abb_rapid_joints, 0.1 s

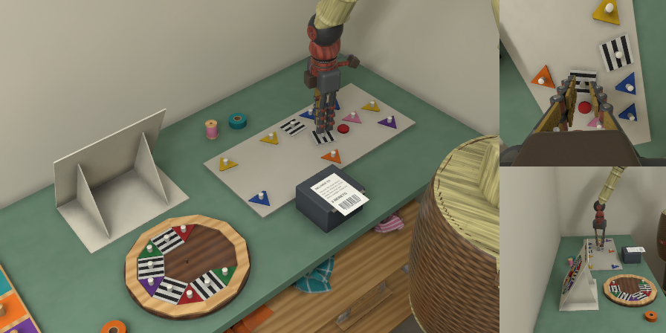R joints 24 36 36 81 0 27 -80, 567 -234 63, 0 0 -100, 83 -55 0, 24. Torso joints 369. Camera -24 866 1066, 44 -58 -68, -82 -57 -5
MoveAbsJ [23.6,35.6,36.2,81.0,0.3,27.2,-80.3], vmax, fine, tool0;
g_MoveTo 23.9;
Set_torso [368.7];

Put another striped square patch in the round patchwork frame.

MoveAbsJ [23.7,36.8,33.9,82.6,0.3,26.7,-80.3], vmax, fine, tool0;
